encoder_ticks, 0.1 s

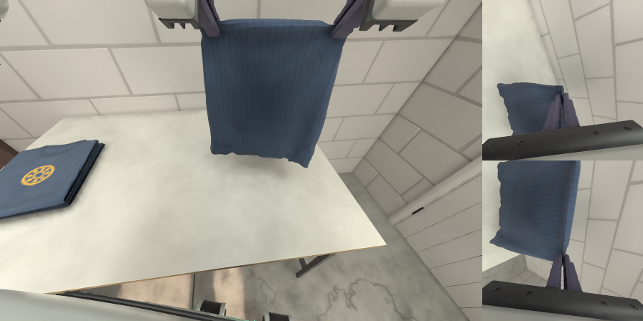R joints 145 32 -106 109 -98 75 -12, 541 -115 446, 85 0 -53, 53 0 85, 6. L joints 110 31 -64 109 61 -103 -23, 542 123 444, 85 0 -53, 53 0 85, 7. Torso joints 313. Base. Head 8 46. Camera 150 11 484, 69 10 -72, 14 -99 0
3701,2417,846,3284,935,2898,1907,6,3300,2404,1320,3292,2740,871,1786,7,313,0,0,2048,2140,2569

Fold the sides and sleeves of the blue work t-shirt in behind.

3701,2417,845,3285,933,2898,1907,4,3300,2404,1321,3293,2739,870,1787,6,313,0,0,2117,2141,2569
